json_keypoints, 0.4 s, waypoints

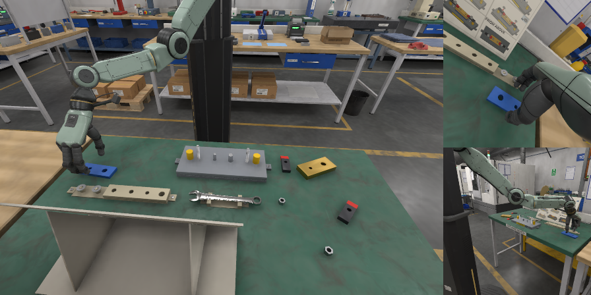R 425 -638 905, 0 0 -100, 82 -58 0, 68, tips 19 12 149, 31 99 150, 8 100 150, -13 48 80. Base. Camera 1065 -453 1367, -71 32 -62, 41 91 0
{"arm": {"points": [425.5, -637.7, 1025.1, 389.1, -612.3, 905.2, 461.4, -663.2, 905.1], "thumb": [19.1, 12.1, 148.8], "index": [30.8, 99.5, 150.0], "middle": [8.3, 99.8, 150.1], "ring": [-13.4, 48.3, 79.6]}, "base": [0.0, 0.0, 0.000]}

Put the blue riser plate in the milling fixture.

{"arm": {"points": [426.7, -637.6, 999.0, 395.9, -615.6, 878.7, 459.0, -660.1, 879.2], "thumb": [19.2, 17.2, 148.8], "index": [30.8, 93.2, 150.0], "middle": [8.2, 93.6, 150.2], "ring": [-13.4, 48.3, 79.7]}}
